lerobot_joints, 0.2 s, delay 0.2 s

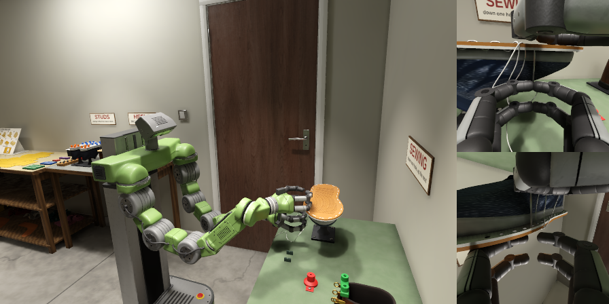R joints 5 38 34 63 85 -78 -106, 756 -49 1024, 64 77 0, -77 64 0, 12, tips 18 -14 131, 18 14 131, -18 14 131, -18 -14 130. L joints -27 18 41 69 -18 -49 128, 757 -55 921, 99 -12 0, -12 -99 1, 0, tips 18 6 130, 18 -6 130, -18 -6 130, -18 6 130. Torso joints 393. Base. Camera 890 -1037 1444, -40 89 -24, 92 40 -5
{"right_j1.pos": 4.8, "right_j2.pos": 38.4, "right_j3.pos": 34.2, "right_j4.pos": 63.4, "right_j5.pos": 85.3, "right_j6.pos": -78.4, "right_j7.pos": -106.0, "right_grip.pos": 9, "right_thumb_x.pos": 18.4, "right_thumb_y.pos": -13.7, "right_thumb_z.pos": 130.5, "right_index_x.pos": 18.4, "right_index_y.pos": 14.1, "right_index_z.pos": 131.0, "right_middle_x.pos": -18.4, "right_middle_y.pos": 14.3, "right_middle_z.pos": 130.7, "right_ring_x.pos": -18.4, "right_ring_y.pos": -13.7, "right_ring_z.pos": 130.4, "left_j1.pos": -27.5, "left_j2.pos": 18.4, "left_j3.pos": 40.8, "left_j4.pos": 68.7, "left_j5.pos": -18.4, "left_j6.pos": -49.3, "left_j7.pos": 127.7, "left_grip.pos": 0, "left_thumb_x.pos": 18.0, "left_thumb_y.pos": 6.0, "left_thumb_z.pos": 129.9, "left_index_x.pos": 18.4, "left_index_y.pos": -6.4, "left_index_z.pos": 130.2, "left_middle_x.pos": -18.4, "left_middle_y.pos": -5.8, "left_middle_z.pos": 129.9, "left_ring_x.pos": -18.4, "left_ring_y.pos": 6.3, "left_ring_z.pos": 129.8, "t1.pos": 393.3, "forward.pos": 0.0, "left.pos": 0.0, "turn_left.pos": 0.0}

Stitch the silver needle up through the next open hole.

{"right_j1.pos": 4.8, "right_j2.pos": 38.4, "right_j3.pos": 34.2, "right_j4.pos": 63.4, "right_j5.pos": 85.3, "right_j6.pos": -78.4, "right_j7.pos": -106.0, "right_grip.pos": 10, "right_thumb_x.pos": 18.4, "right_thumb_y.pos": -13.7, "right_thumb_z.pos": 130.5, "right_index_x.pos": 18.4, "right_index_y.pos": 14.6, "right_index_z.pos": 130.9, "right_middle_x.pos": -18.4, "right_middle_y.pos": 14.4, "right_middle_z.pos": 130.6, "right_ring_x.pos": -18.4, "right_ring_y.pos": -13.8, "right_ring_z.pos": 130.3, "left_j1.pos": -27.5, "left_j2.pos": 20.3, "left_j3.pos": 42.7, "left_j4.pos": 68.0, "left_j5.pos": -15.8, "left_j6.pos": -52.5, "left_j7.pos": 126.3, "left_grip.pos": 0, "left_thumb_x.pos": 17.9, "left_thumb_y.pos": 3.9, "left_thumb_z.pos": 128.9, "left_index_x.pos": 18.4, "left_index_y.pos": -1.9, "left_index_z.pos": 127.3, "left_middle_x.pos": -18.4, "left_middle_y.pos": -1.2, "left_middle_z.pos": 127.5, "left_ring_x.pos": -18.4, "left_ring_y.pos": 2.1, "left_ring_z.pos": 127.1, "t1.pos": 393.3, "forward.pos": 0.0, "left.pos": 0.0, "turn_left.pos": 0.0}
